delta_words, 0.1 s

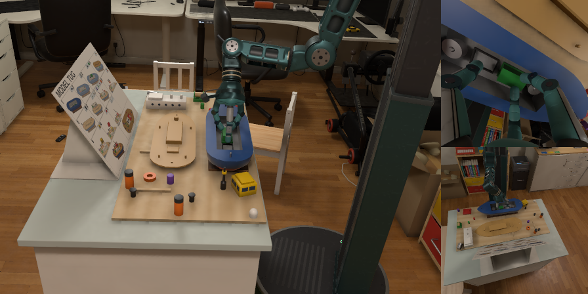R 60 642 1217, -1 100 1, -2 -1 100, 53, tips 0 -70 153, 18 10 155, -12 7 151. Base. Camera 716, 3 51 86, 100 -6 0

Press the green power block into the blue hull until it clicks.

R right 2 down 7 near 2 tipright 1 close 1t500500500i498499500m500500502
